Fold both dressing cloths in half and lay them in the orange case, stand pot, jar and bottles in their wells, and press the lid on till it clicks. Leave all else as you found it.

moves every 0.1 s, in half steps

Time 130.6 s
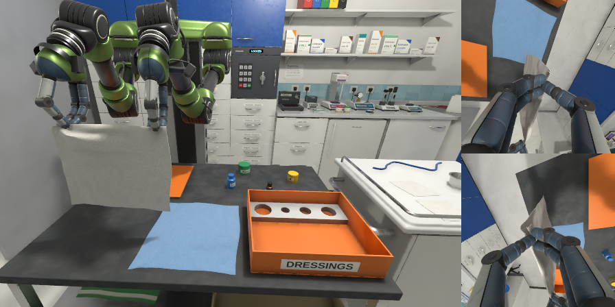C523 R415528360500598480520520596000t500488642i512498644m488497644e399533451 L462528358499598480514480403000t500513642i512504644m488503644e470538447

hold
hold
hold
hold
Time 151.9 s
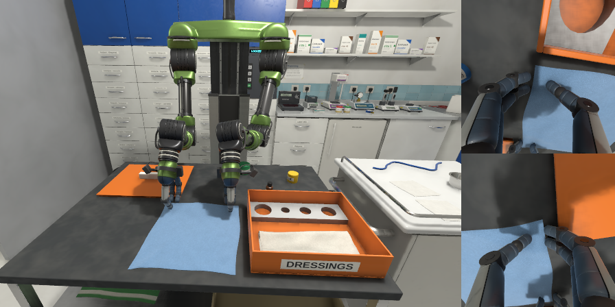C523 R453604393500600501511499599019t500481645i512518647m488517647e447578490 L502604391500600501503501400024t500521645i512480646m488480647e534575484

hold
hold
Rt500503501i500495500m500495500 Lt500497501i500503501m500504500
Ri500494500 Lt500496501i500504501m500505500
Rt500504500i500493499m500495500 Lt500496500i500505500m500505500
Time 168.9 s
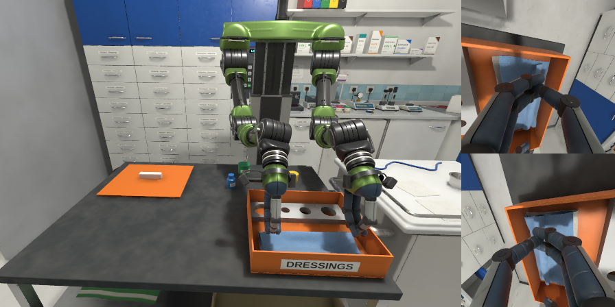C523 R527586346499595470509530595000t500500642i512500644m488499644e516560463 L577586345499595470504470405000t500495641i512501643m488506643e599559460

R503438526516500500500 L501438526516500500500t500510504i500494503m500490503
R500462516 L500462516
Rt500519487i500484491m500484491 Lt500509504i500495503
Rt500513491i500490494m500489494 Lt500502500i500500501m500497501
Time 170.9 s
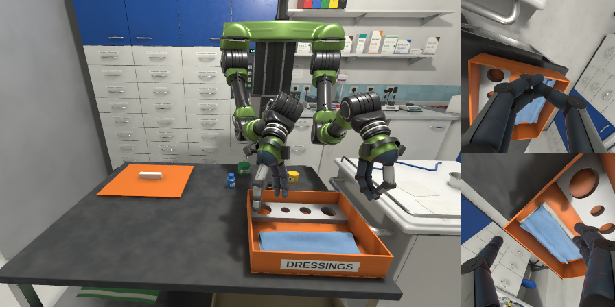C523 R527574360501595469567523570115t500433646i512565647m488565647e520561465 L594573363500597476522476405000t500500640i512500644m488504642e604565466

R496484564463590459500m500501500 L590464583502472504500
R494490564461590455500 L588464584502472504500
R494496564461586449500t500501500i500499500m500499500 L590464583502472504500
R494500564458582443500 L590466581502472504500
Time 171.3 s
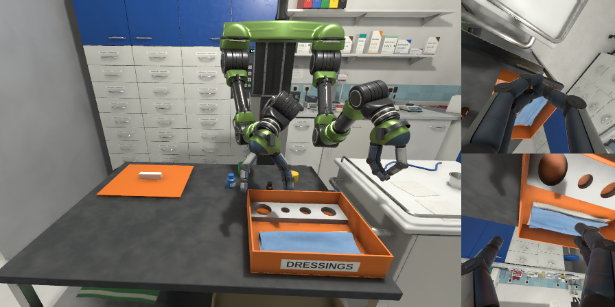C523 R526573370504584446597509522115t500433645i512565647m488565647e521569475 L610567377501597476538477410000t500500640i512500644m488504642e609571472

R494502564458578437500 L590466581502472504500
R494502562458574431500 L590464581502472504500
R494502562460570425500 L588464582502472504500
R494502562464566421500 L586466578502474504500
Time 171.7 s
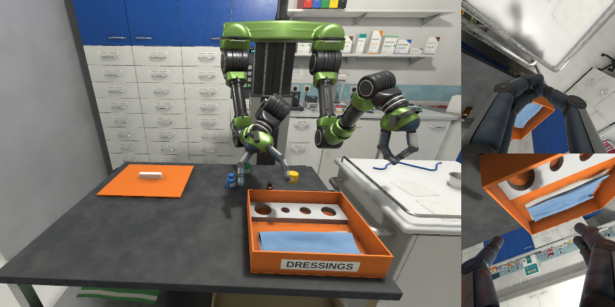C523 R525573380507565425593468482114t500434645i512565647m488565647e518577487 L625561391502597477553479418000t500500640i512500644m488504642e615574476

R494502562470562419500 L576470570502476504500
R494502562480558417500 L558476554502482502500
R494500560486554416500 L537484535502488502500
R494500560488550414500 L518492517
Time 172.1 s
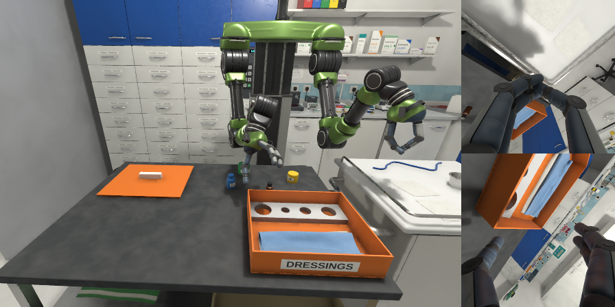C523 R524573390508551414556427462114t500434645i512565647m488565647e514582497 L634558399503597478561481423000t500500640i512500644m488504642e619575478

R494500560490548412500
R494502562493546410500
R494500562500544412500
R496498560510544412500
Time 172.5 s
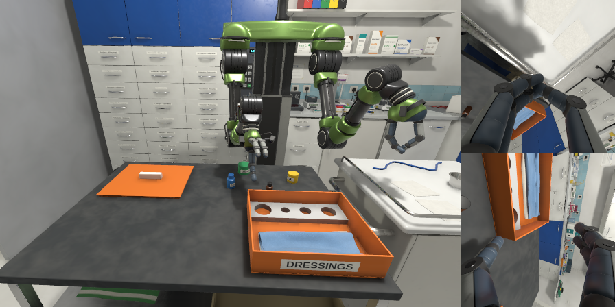C523 R523573400509544411500410456114t500434645i512565647m488565647e509586508 L635558400503598478562481424000t500500640i512500644m488504642e619575478

R496498558516544414500
R496498558522546415500 L500498502
R496496558526548417500
R496496560532550419500
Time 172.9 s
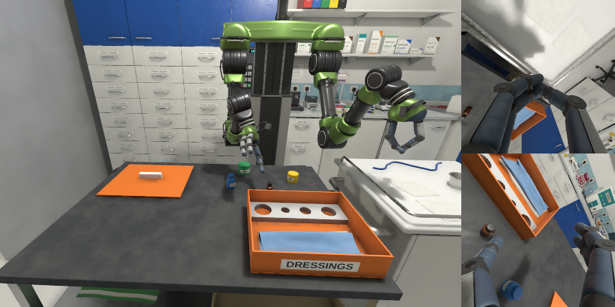C523 R522573410508551415446430453114t500434645i512565647m488565647e506587515 L635558400503598478562481423000t500500640i512500644m488504642e619575478

R496496558536554421500
R496496558540556423500
R496496558542562427500
R496498558548566431500
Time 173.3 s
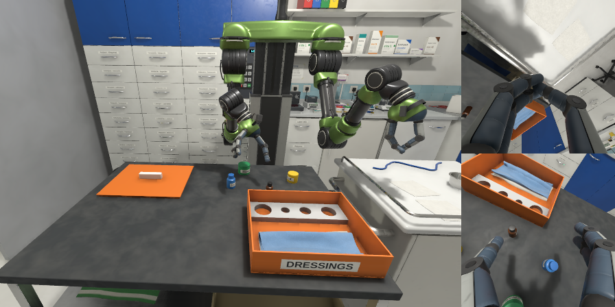C523 R521573420507567426409473467114t500434645i512565647m488565647e505588519 L635558400503598478562481423000t500500640i512500644m488504642e619575478

R498502558552572437500
R498506556554576442500
R498512556557580450500
R496520556555584456500
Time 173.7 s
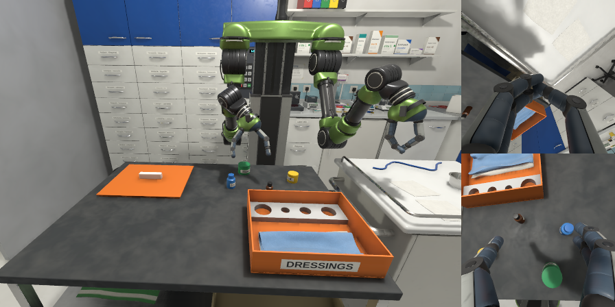C523 R520574430504586449401510509114t500434645i512565647m488565647e505588521 L635558400503598478562481424000t500500640i512500644m488504642e619575478

R498524556553588462500
R498526556551592469500
R498526556551594477500
R498528554552592485500
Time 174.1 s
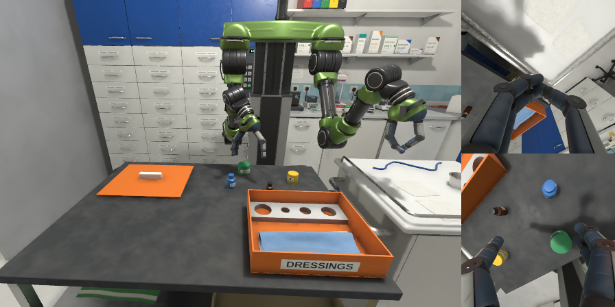C523 R520579440500597478423515563114t500434645i512565647m488565647e506589524 L635558400503598478562481424000t500500640i512500644m488504642e619575478

R497528546548582493500
R499528534540564499500
R501526522532544503500
R500522512522522503500
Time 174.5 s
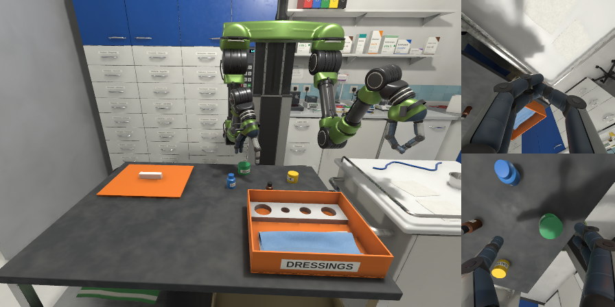C523 R519584445497600501451497587114t500434645i512565647m488565647e506588522 L635558400503598478562481423000t500500640i512500644m488504642e619575478

R500514506514508502500
hold
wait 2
R500500502
hold
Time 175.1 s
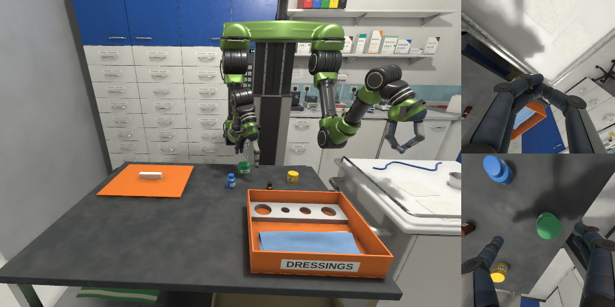C523 R519586446497600506453493588114t500434645i512565647m488565647e507588520 L635558400503598478562481424000t500500640i512500644m488504642e619575478

hold
R498502502
hold
hold
hold
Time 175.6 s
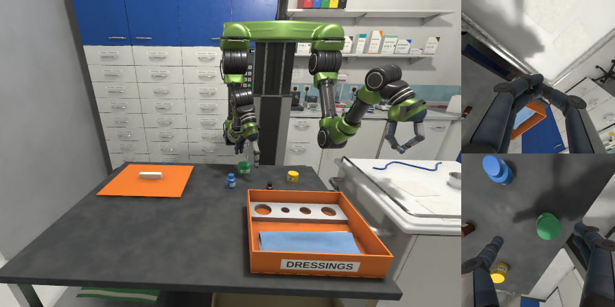C523 R519586446497600506452493588114t500434645i512565647m488565647e507588521 L635558400503598478562481423000t500500640i512500644m488504642e619575478

R502506502
R502514502
R504530500
R506540500500502502500
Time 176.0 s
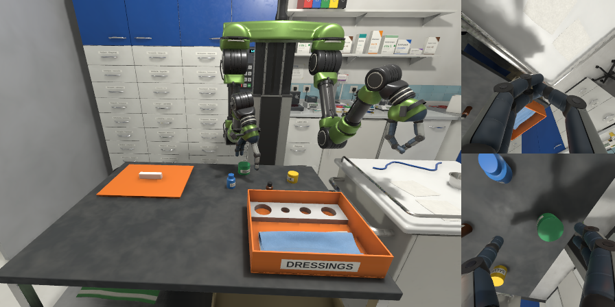C523 R520590446497600506453493588114t500434645i512565647m488565647e506588523 L635558400503598478562481423000t500500640i512500644m488504642e619575478

R504548500
R504548502
R502538502
R500528502
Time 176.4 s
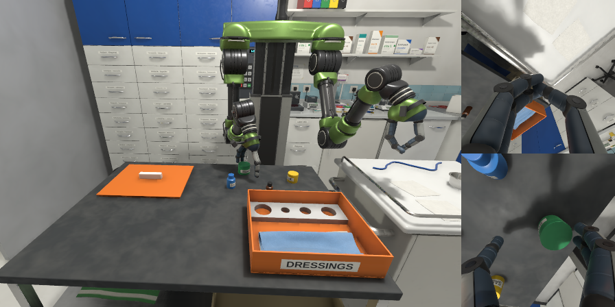C523 R520597446496600506453492588114t500434645i512565647m488565647e506589528 L635558400503598478562481424000t500500640i512500644m488504642e619575478

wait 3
R500500502
hold
hold
Rt500511502i500498500m500497500
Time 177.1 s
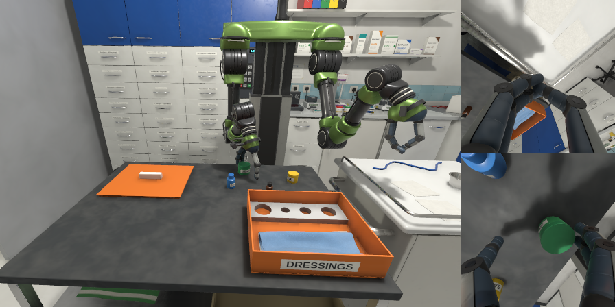C523 R520599446496600506453493588114t500434645i512565647m488565647e506589529 L635558400503598478562481424000t500500640i512500644m488504642e619575478

Rt500514503
Rt500514502i500498500
Rt500514501i500498499m500497499
Rt500514501i500498500m500497500
